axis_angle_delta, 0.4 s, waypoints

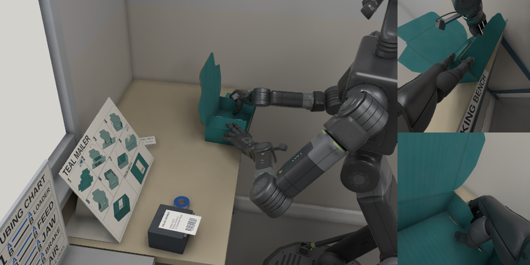R 535 -299 846, 38 -9 -92, 57 -76 31, 33, tips 15 23 124, 21 74 124, 4 70 125, -12 71 121, -28 72 109. L 422 -44 829, 43 -27 -86, -63 59 -50, 50, tips 70 -88 85, 31 -149 90, 6 -157 97, -13 -114 119, -32 -103 103. Base. Camera 19 1269 1901, 32 -74 -59, -92 -40 1

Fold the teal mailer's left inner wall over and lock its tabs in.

right position: -1.8 0.5 4.4; rotation: -0.21 -0.95 0.24 0.2; gripper: 2.0; thumb: 0.1 1.3 -0.3; index: 0.0 -0.4 0.0; middle: 0.0 -0.3 -0.1; ring: 0.0 -0.3 0.0; little: 0.0 -0.3 0.0
left position: -0.1 0.0 -1.0; rotation: 0.76 0.64 -0.06 2.3; gripper: 4.6; thumb: -0.1 0.0 0.0; index: 0.3 0.4 0.5; middle: 0.0 0.2 0.3; ring: 0.1 -0.1 0.0; little: 0.0 0.0 0.0
base: 0.0 0.0 0.0
